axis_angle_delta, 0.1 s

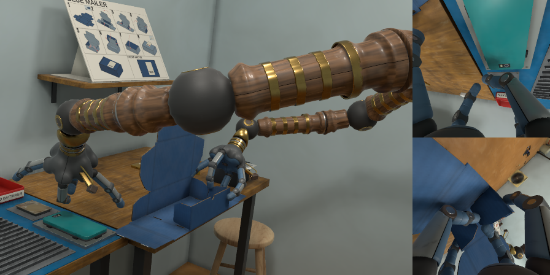R 688 -75 849, 1 79 -61, 2 61 79, 11, tips 0 -18 170, 74 2 180, 1 13 165, -88 0 182. L 921 297 867, 39 -35 -85, -37 78 -50, 11, tips 0 15 179, 140 0 161, 0 -15 179, -140 1 161. Base. Camera 78 1113 1309, 47 -86 -21, -86 -50 11

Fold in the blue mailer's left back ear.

right position: 0.1 0.0 -0.3; rotation: -0.03 -0.57 -0.82 0.6; gripper: 0.8; thumb: 0.2 0.0 0.0; index: -3.1 -0.3 -0.4; middle: 0.1 -0.3 -0.2; ring: 2.3 -0.2 0.1
left position: -0.5 -2.9 -0.4; rotation: 0.70 0.11 0.71 0.7; gripper: 1.1; thumb: 0.0 0.0 0.0; index: 0.0 0.0 0.0; middle: 0.0 0.0 0.0; ring: 0.0 0.1 0.0
base: 0.0 0.0 0.0
